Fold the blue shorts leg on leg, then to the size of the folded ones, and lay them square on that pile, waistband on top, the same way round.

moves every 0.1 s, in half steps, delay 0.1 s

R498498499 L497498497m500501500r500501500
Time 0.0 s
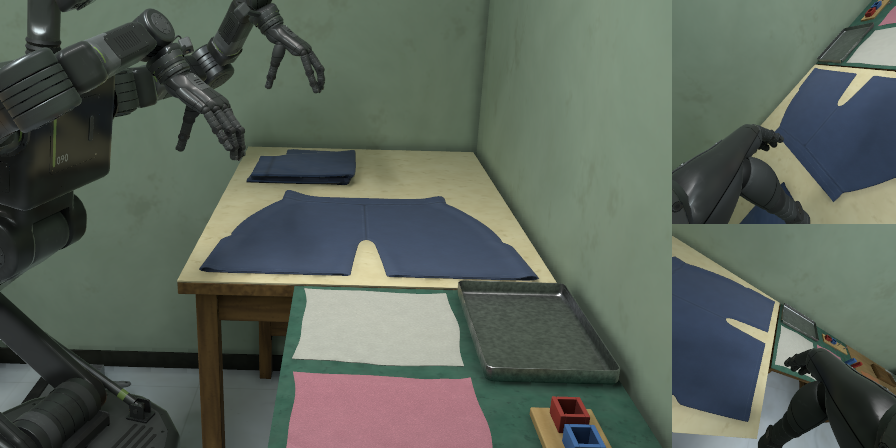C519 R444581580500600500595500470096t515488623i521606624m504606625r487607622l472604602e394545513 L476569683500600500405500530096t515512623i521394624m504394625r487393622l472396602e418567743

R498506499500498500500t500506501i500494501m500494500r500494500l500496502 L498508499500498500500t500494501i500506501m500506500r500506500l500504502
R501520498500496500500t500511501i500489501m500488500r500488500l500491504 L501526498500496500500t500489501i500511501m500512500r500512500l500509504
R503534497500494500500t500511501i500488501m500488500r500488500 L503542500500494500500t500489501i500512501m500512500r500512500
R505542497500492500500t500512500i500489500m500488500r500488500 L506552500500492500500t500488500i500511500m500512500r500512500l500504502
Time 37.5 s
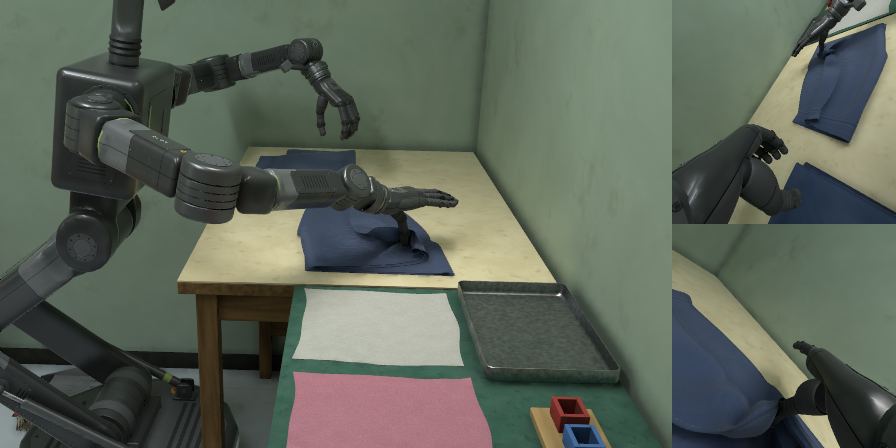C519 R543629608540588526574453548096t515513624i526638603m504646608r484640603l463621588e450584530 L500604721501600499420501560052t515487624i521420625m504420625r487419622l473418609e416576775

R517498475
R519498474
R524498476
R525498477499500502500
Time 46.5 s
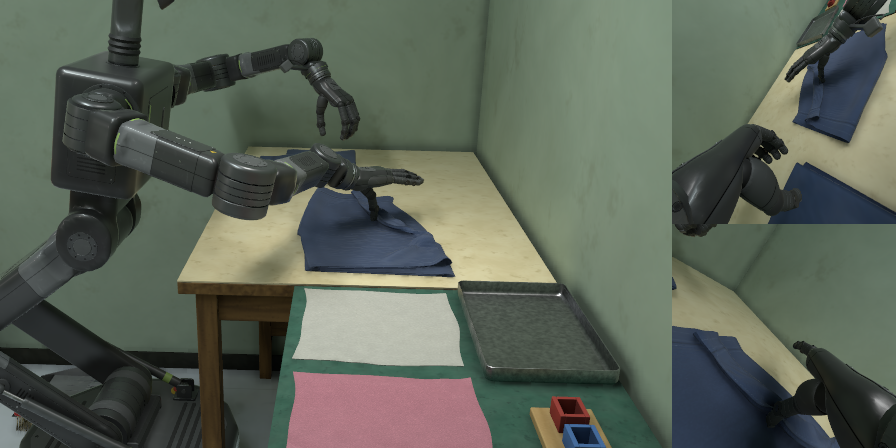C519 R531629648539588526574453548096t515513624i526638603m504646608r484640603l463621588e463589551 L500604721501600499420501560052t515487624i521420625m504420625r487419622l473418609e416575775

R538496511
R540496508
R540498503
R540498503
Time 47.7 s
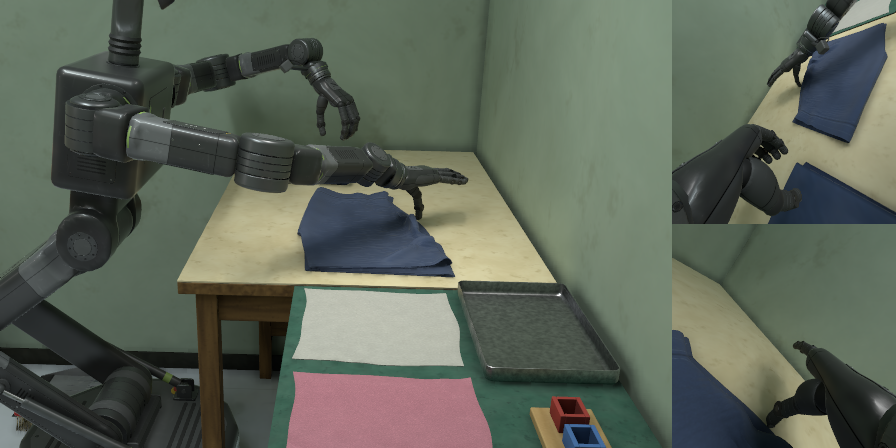C519 R556629651539588526574453548096t515513624i526638603m504646608r484640603l463621588e469582567 L500604721501600499420501560052t515487624i521420625m504420625r487419622l473418609e416575775

R513498498
hold
hold
hold
hold
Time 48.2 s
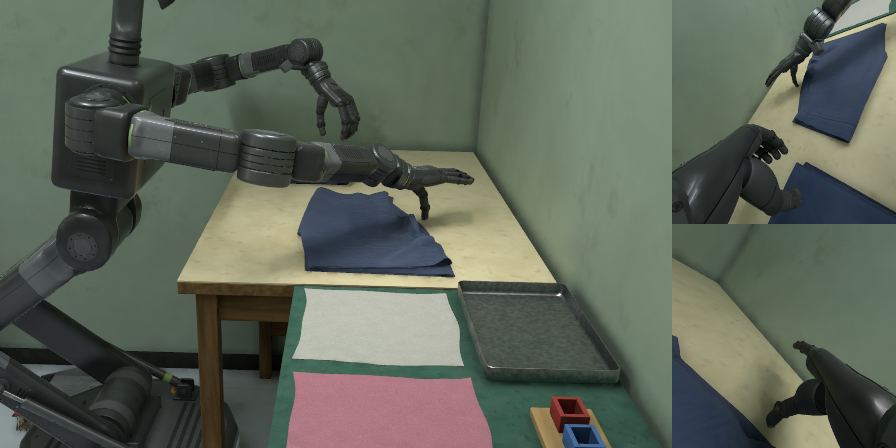C519 R558629651539588526574453548096t515513624i526638603m504646608r484640603l463621588e470582568 L500604721501600499420501560052t515487624i521420625m504420625r487419622l473418609e416575775

hold
R501478490 L508500478
R503460481 L519502456
R504454471e500450484 L527506438
R502462464e497454482 L530508434e561506476
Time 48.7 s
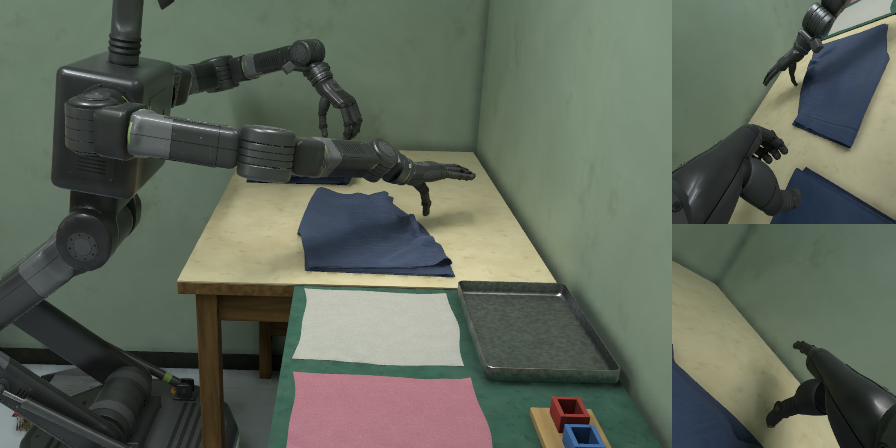C519 R558624648540588526574453548096t515513624i526638603m504646608r484640603l463621588e470576566 L503605715501600499420501560052t515487624i521420625m504420625r487419622l473418609e424577773

R501474456e494468474 L533512431502500501500
R499486446500498500500e492478469 L533514431
R496496434 L530520431
R494492424 L530522431
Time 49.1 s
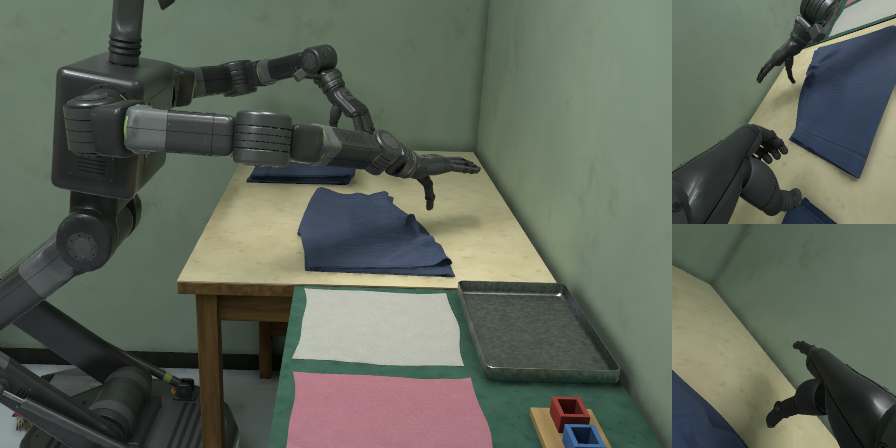C519 R559620638539588526574453549096t515513624i526638603m504646608r484640603l463621588e468570558 L510608701499600500420499560052t515487624i521420625m504420625r487419622l473418609e437579766

R492496417 L528526437
R491496413 L525528443
R491498413 L523528451
R491496413 L519530456
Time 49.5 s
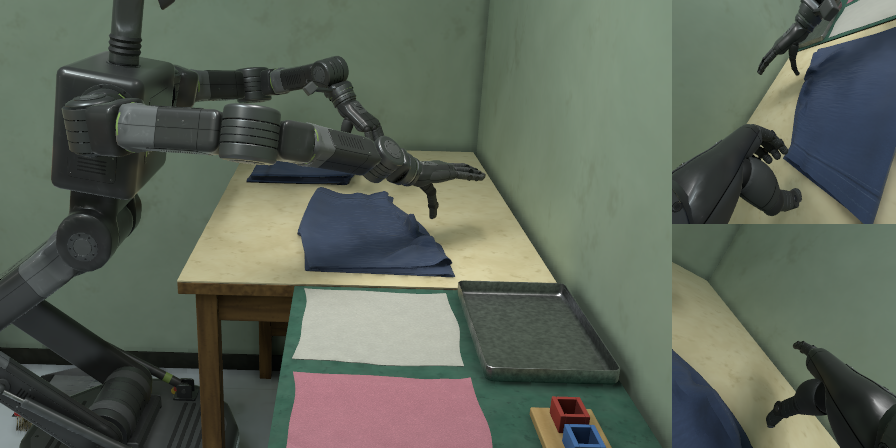C519 R558619621539588526573453549096t515513624i526638603m504646608r484640603l463621588e463565547 L517615688499600500420499560052t515487624i521420625m504420625r487419622l473418609e446583758

R490496420 L516530463
R490500426 L512534471
R490506438 L511534478
R492512445 L508534481
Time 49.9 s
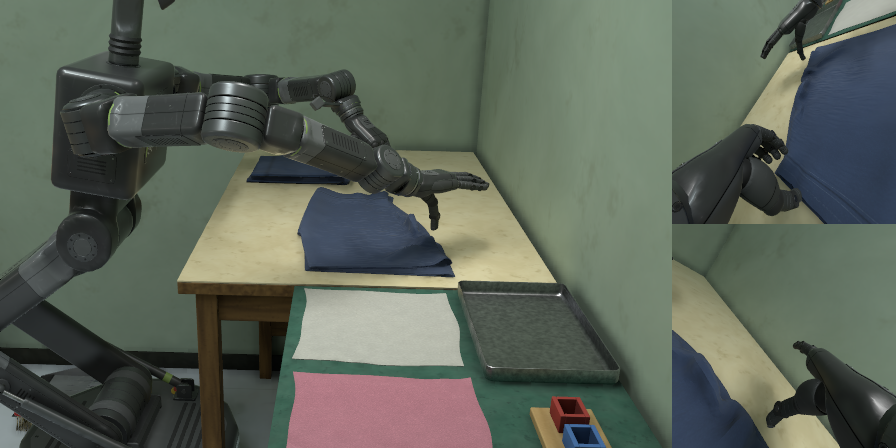C519 R557619604540588526573453549096t515513624i526638603m504646608r484640603l463621588e458556543 L520622681499600500420499560052t515487624i521420625m504420625r487419622l473418609e451586754

R492522457 L505530485
R495524466 L502524491
R494518482 L501514496
R497504495
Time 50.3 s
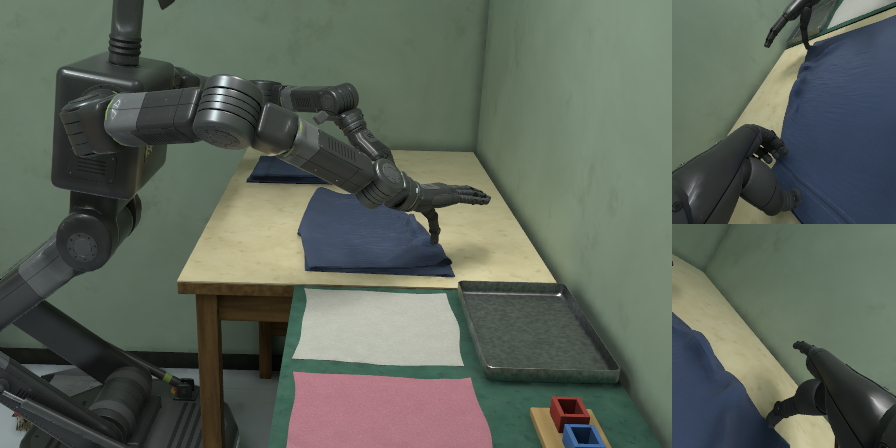C519 R556624595539588526574453549096t515513624i526638603m504646608r484640603l463621588e457557540 L522628678500600500420500560052t515487624i521420625m504420625r487419622l473418609e452589752

hold
hold
hold
hold
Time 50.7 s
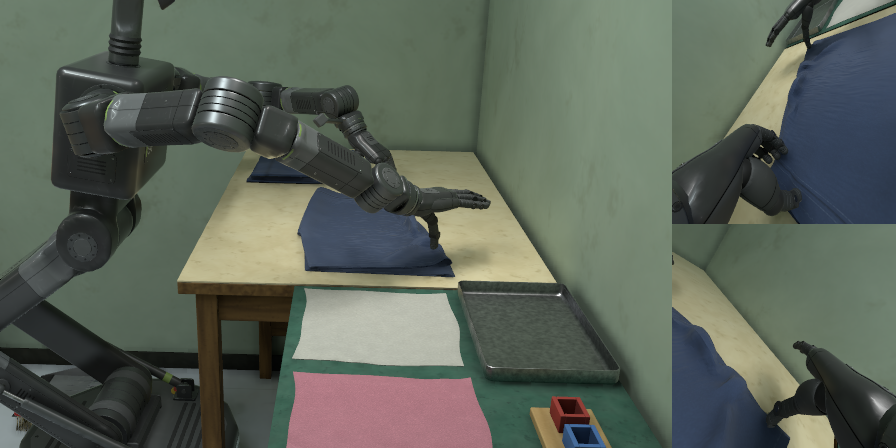C519 R556625595539588526574453549096t515513624i526638603m504646608r484640603l463621588e457557541 L522629678500600500420500560052t515487624i521420625m504420625r487419622l473418609e452589752

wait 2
R497502500 L497502500e503494500
R496506499 L497506500
R495512496500502500500 L499508502
R497512495 L499510502
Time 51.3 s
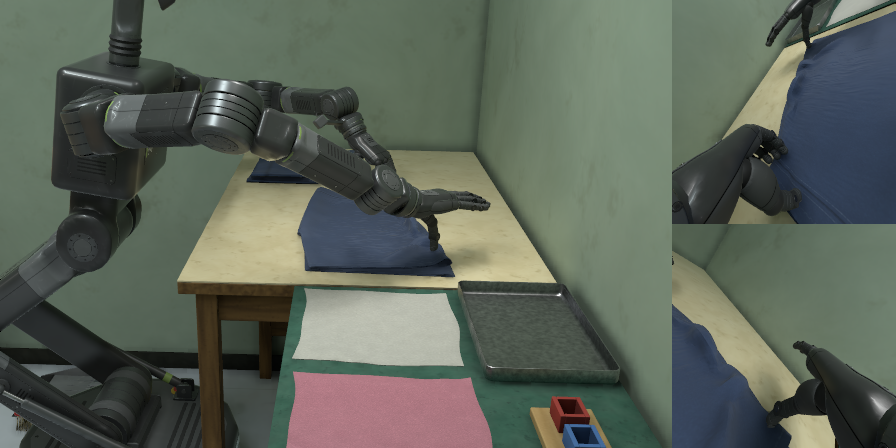C519 R556626595539588526573453549096t515513624i526638603m504646608r484640603l463621588e457558540 L522630678500600500420500560052t515487624i521420625m504420625r487419622l473418609e452588752

R497514495 L497510500
R497510497 L497508500
hold
hold
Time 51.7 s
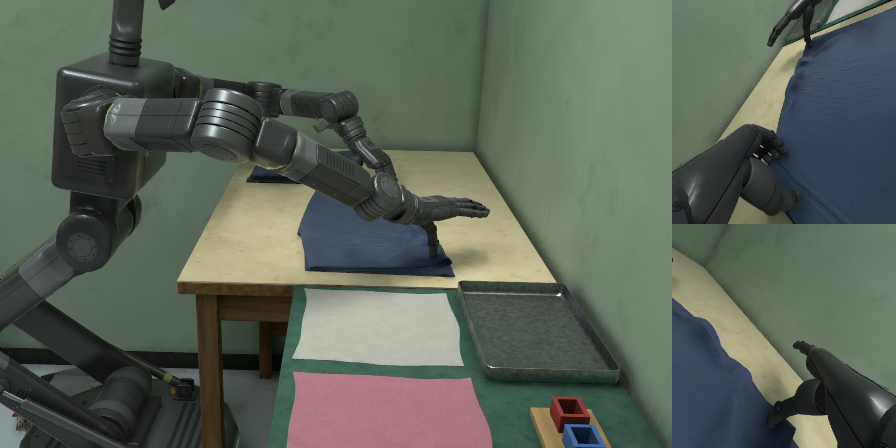C519 R555629594539588526574453548096t515513624i526638603m504646608r484640603l463621588e457561539 L522632678500600500420500560052t515487624i521420625m504420625r487419622l473418609e451589752

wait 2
R498498499
L498500499
R497500500
L497500500
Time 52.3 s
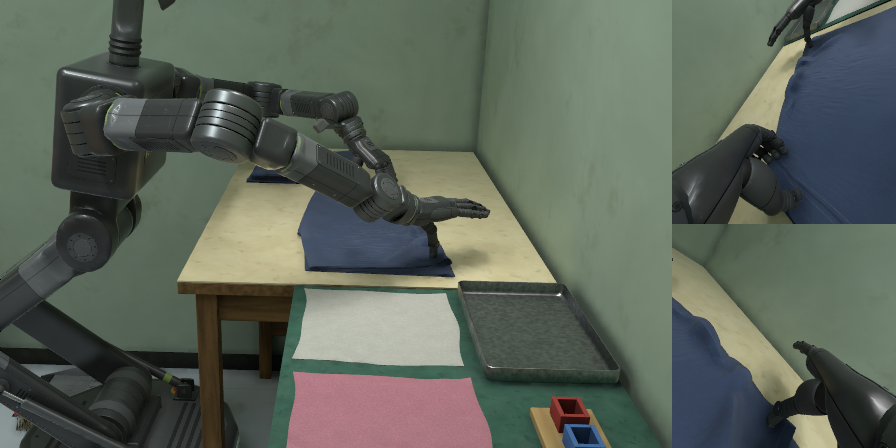C519 R556629594539588526574453548096t515513624i526638603m504646608r484640603l463621588e457562539 L522632678500600500420500560052t515487624i521420625m504420625r487419622l473418609e451589752

R497500500 L497500500
R497500500
R497502500 L498500499
L500500500
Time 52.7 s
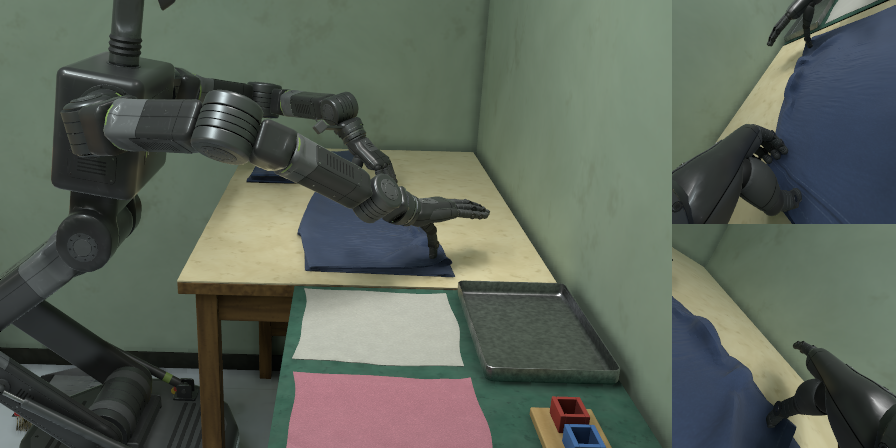C519 R556629594539588526574453548096t515513624i526638603m504646608r484640603l463621588e457562539 L522633678500600500420500560052t515487624i521420625m504420625r487419622l473418609e451590752

hold
R497500500 L497500500
R497502500
hold
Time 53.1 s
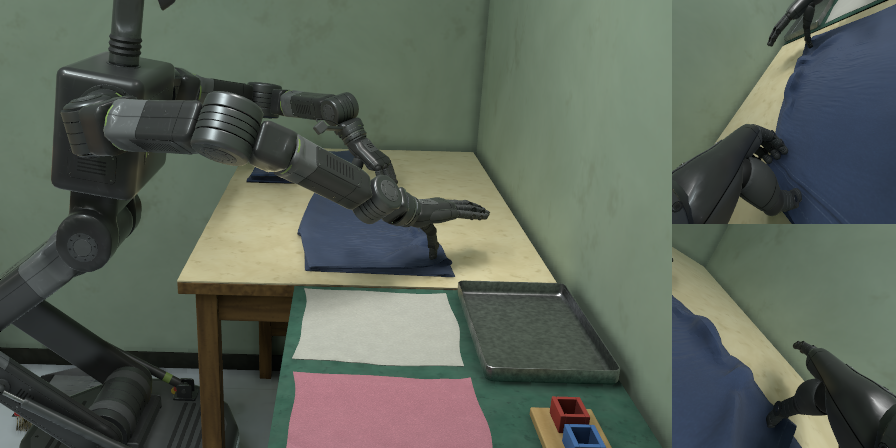C519 R555630594539588526574453548096t515513624i526638603m504646608r484640603l463621588e457563539 L522633678500600500420500560052t515487624i521420625m504420625r487419622l473418609e451590752

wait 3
L498500499
R499500502
hold
R497502500
hold
R498500496 L499500502
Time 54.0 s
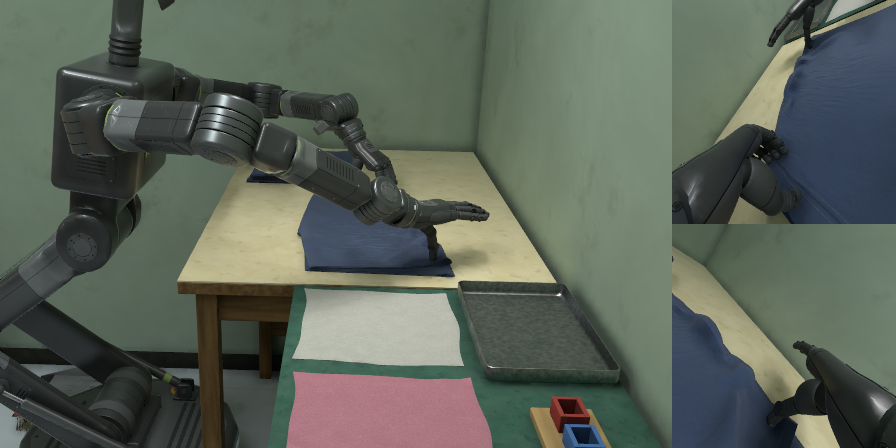C519 R555630594539588526574453548096t515514624i526638603m504646608r484640603l463621588e457563539 L522633678500600500420500560052t515487624i521420625m504420625r487419622l473418609e451590752

R499500492
R499500489
R499500489t499499500 L498500499
R499500489
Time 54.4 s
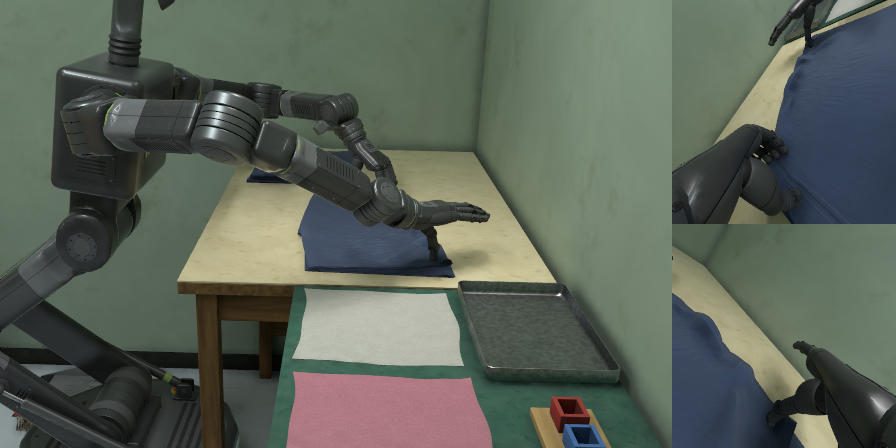C519 R555630592539588526574453548096t516515624i526638603m504646608r484640603l463621588e457562539 L522633678500600500420500560052t515487624i521420625m504420625r487419622l473418609e451590752

R500500487 Lm501500500
R499500486
R499500486
R499500486
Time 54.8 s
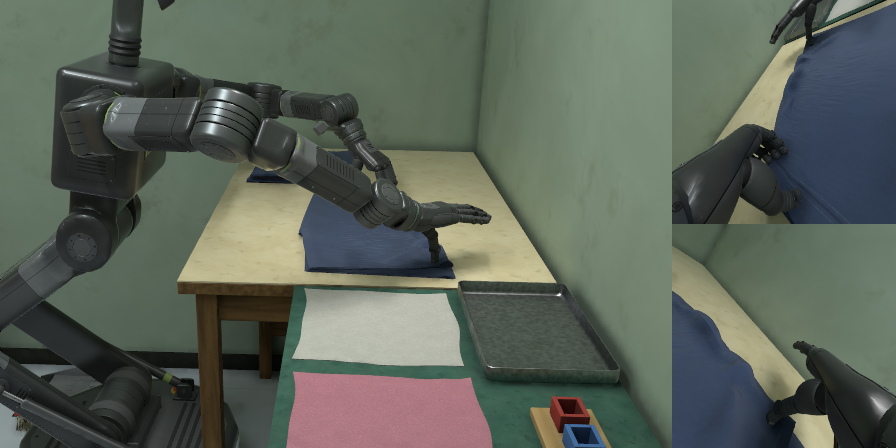C519 R556630590539588526574453548096t516516625i526638603m504646608r484640603l463621588e457561539 L522633678500600500420500560052t515487624i521420625m505420625r487419622l473418609e451590752

R499500489
R498500487
R499500486 Lm499499500
R499500486
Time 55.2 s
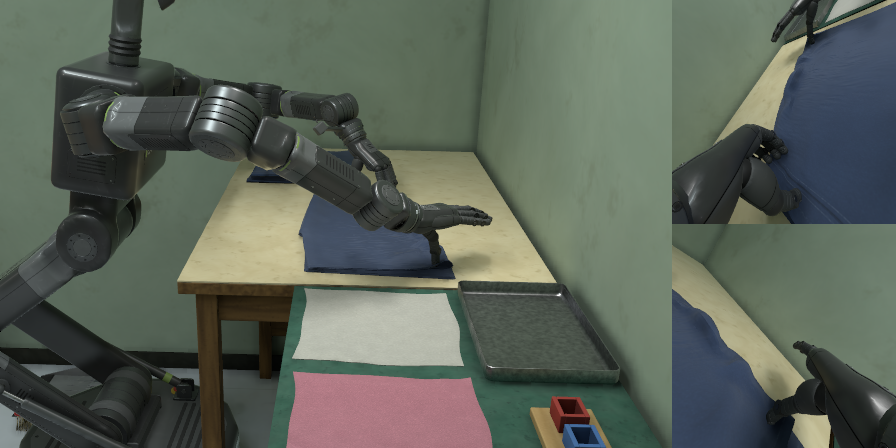C519 R556630587539588526574453548096t517516625i526638603m504646608r484640603l463621588e457560539 L522633678500600500420500560052t515487624i521420625m504420625r487419622l473418609e451590752

R499500486
R499500486
R499500486
R499500489
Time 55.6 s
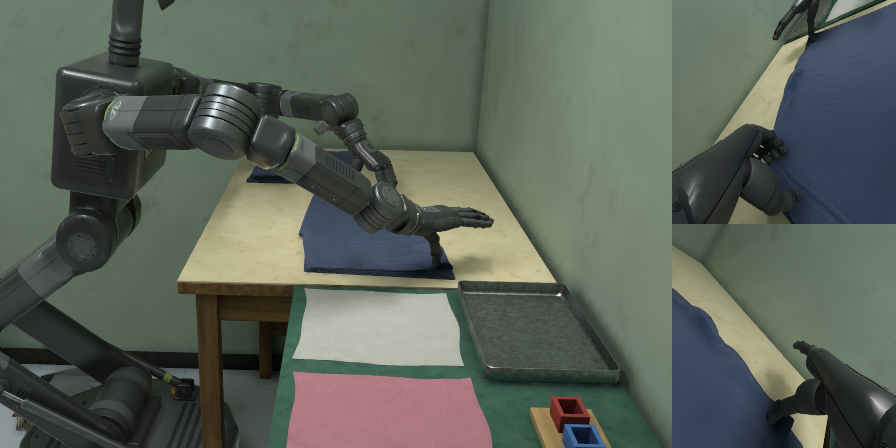C519 R556630584539588526574453548096t517516625i526638603m504646608r484640603l463621588e457560539 L522633678500600500420500560052t515487624i521420625m504419625r487419622l473418609e451590752

hold
hold
hold
R498492499499502502500t497496499i496458522m499442519r504444519l508467520 L497492500t500507500i500494500m500494501r500494500l500494500
R498482499497504503500t499490495i496455522m499447517r504449518l509468521 L497484500t501514499i500489500m501486500r500489500l500489499
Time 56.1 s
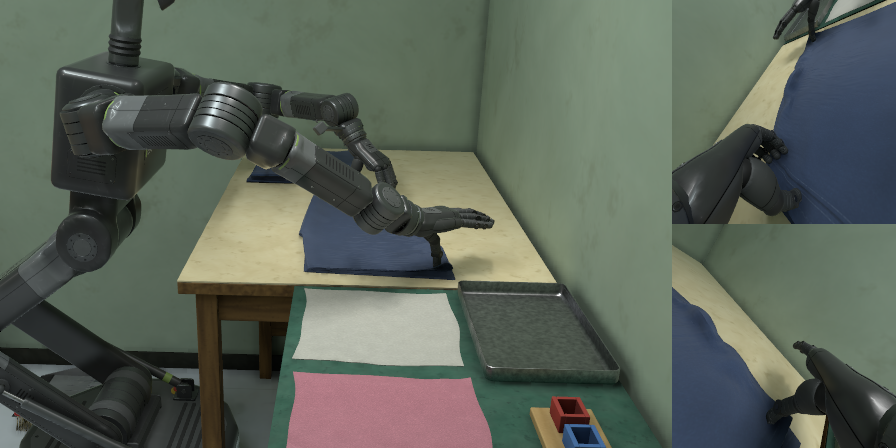C519 R556630584539588526574453548096t517516625i525637604m504644610r484638605l464620589e457559539 L522633678500600500420500560052t515487624i521419625m504419625r487419622l473417609e451590752

R499476502497504503500t500484496i497465514m500464508r503465509l506484511 L497476500t501520499i500486500m501482500r500486500l500488497
R496472505497504503500t500484500i499491503m501494499r501500500l502502499 L497472500t500513499m500490499
R495472503496504505500t500488500i499500501 L499474502t499504500m500497500l500497499
R495472503495506506500t500493500r500504500 L500476500t499498501m500501500
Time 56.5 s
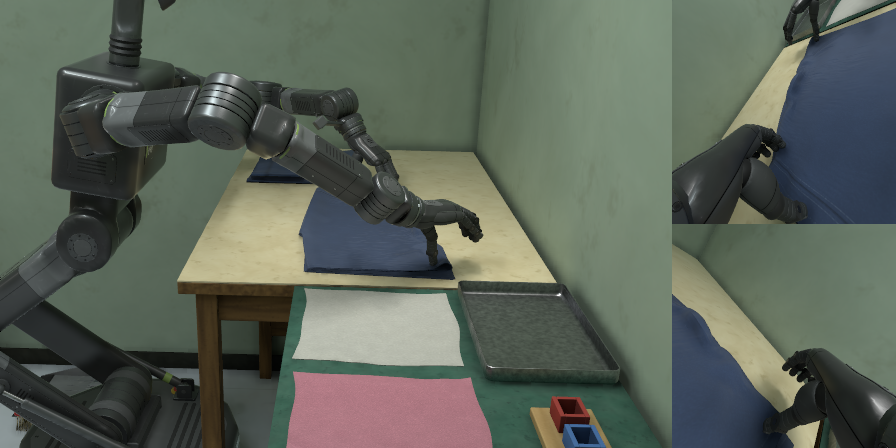C519 R556626584537590522577456546080t516501624i522596625m504596626r488594622l472595607e456553540 L522629678500600500420500560086t515505624i521405625m504403625r487405622l473407608e452588752

R493476502496512507500t501498500 L500482500500502500500m500501500
R493478502498516509500t500500499 L498484499500506500500
R487480502498518509500 L498486499499508502500
R480478504498522509500t499500500 L500488497499508502500
